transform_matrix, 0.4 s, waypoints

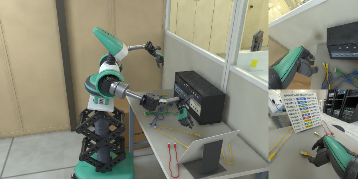R 620 -280 821, 53 -35 -77, -50 -87 5, 14, tips 15 26 124, 15 67 125, 6 44 74, -10 40 66, -22 39 59. L 491 346 1056, 14 -17 -98, -76 -65 0, 14, tips 15 -26 125, 15 -67 126, 7 -43 74, -10 -40 66, -21 -39 60. Base. Camera 118 -1755 1776, 6 91 -41, 100 -7 0
right matrix: 0.685 -0.498 0.532 0.620 -0.357 -0.865 -0.352 -0.280 0.635 0.051 -0.771 0.821; gripper: 0.014; thumb: 0.015 0.026 0.124; index: 0.015 0.067 0.125; middle: 0.006 0.044 0.074; ring: -0.010 0.040 0.066; little: -0.022 0.039 0.059
left matrix: 0.633 -0.762 0.141 0.491 -0.743 -0.648 -0.165 0.346 0.217 0.000 -0.976 1.056; gripper: 0.014; thumb: 0.015 -0.026 0.125; index: 0.015 -0.067 0.126; middle: 0.007 -0.043 0.074; ring: -0.010 -0.040 0.066; little: -0.021 -0.039 0.060
base: 0.000 0.000 0.000

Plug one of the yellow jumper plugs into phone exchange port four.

right matrix: 0.670 -0.527 0.523 0.649 -0.378 -0.848 -0.370 -0.308 0.638 0.050 -0.768 0.776; gripper: 0.015; index: 0.014 0.067 0.125; middle: 0.006 0.043 0.074; ring: -0.010 0.040 0.065; little: -0.021 0.039 0.059
left thumb: 0.016 -0.026 0.125; middle: 0.007 -0.044 0.074; little: -0.021 -0.039 0.059
base: 0.000 0.000 0.001
